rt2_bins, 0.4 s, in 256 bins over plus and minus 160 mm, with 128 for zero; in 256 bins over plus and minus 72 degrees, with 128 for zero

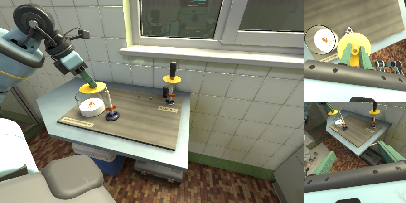R 434 -57 288, 22 89 -39, 98 -21 5, 110. L 385 497 221, 38 -7 -92, -17 -99 0, 20. Base. Camera 214 58 432, 62 54 -58, 66 -75 0

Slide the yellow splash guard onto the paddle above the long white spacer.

0 128 128 128 128 128 128 0 144 133 127 128 126 128 214 128 128 128
